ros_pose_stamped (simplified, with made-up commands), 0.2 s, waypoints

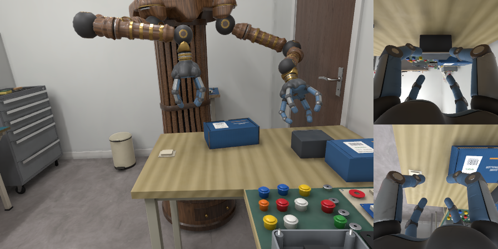R 563 -264 211, 11 -4 -99, 89 44 8, 80, tips 0 -49 179, 50 0 179, 0 50 179, -50 0 179. L 799 158 130, 68 -34 -65, -8 84 -53, 99, tips 0 59 179, 59 0 179, 0 -60 179, -59 0 179. Base. Camera 1510 -674 440, -88 36 -31, 40 91 -8
right_pose: {position: {x: 0.5630, y: -0.2643, z: 0.2109}, orientation: {x: 0.530, y: 0.846, z: 0.014, w: 0.058}}
right_gripper: {position: 0.0797}
right_thumb: {thumb_x: 0.0000, thumb_y: -0.0495, thumb_z: 0.1788}
right_index: {index_x: 0.0495, index_y: 0.0002, index_z: 0.1789}
right_middle: {middle_x: 0.0001, middle_y: 0.0499, middle_z: 0.1788}
right_ring: {ring_x: -0.0500, ring_y: 0.0004, ring_z: 0.1787}
left_pose: {position: {x: 0.7990, y: 0.1583, z: 0.1300}, orientation: {x: -0.139, y: 0.897, z: -0.244, w: 0.340}}
left_gripper: {position: 0.0993}
left_thumb: {thumb_x: 0.0000, thumb_y: 0.0593, thumb_z: 0.1785}
left_index: {index_x: 0.0590, index_y: 0.0004, index_z: 0.1786}
left_middle: {middle_x: 0.0002, middle_y: -0.0596, middle_z: 0.1789}
left_ring: {ring_x: -0.0594, ring_y: -0.0001, ring_z: 0.1789}
base: {forward: 0.0000, left: 0.0000, turn_left: 0.000}

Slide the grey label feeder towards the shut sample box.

right_pose: {position: {x: 0.5632, y: -0.2644, z: 0.2106}, orientation: {x: 0.530, y: 0.846, z: 0.013, w: 0.058}}
right_gripper: {position: 0.0802}
right_thumb: {thumb_x: 0.0000, thumb_y: -0.0491, thumb_z: 0.1786}
right_index: {index_x: 0.0493, index_y: 0.0001, index_z: 0.1788}
right_middle: {middle_x: 0.0001, middle_y: 0.0503, middle_z: 0.1789}
right_ring: {ring_x: -0.0498, ring_y: 0.0004, ring_z: 0.1788}
left_pose: {position: {x: 0.7789, y: 0.1687, z: 0.1597}, orientation: {x: -0.140, y: 0.905, z: -0.234, w: 0.326}}
left_gripper: {position: 0.0999}
left_thumb: {thumb_x: 0.0000, thumb_y: 0.0587, thumb_z: 0.1785}
left_index: {index_x: 0.0593, index_y: 0.0003, index_z: 0.1787}
left_middle: {middle_x: 0.0002, middle_y: -0.0601, middle_z: 0.1790}
left_ring: {ring_x: -0.0593, ring_y: -0.0001, ring_z: 0.1792}
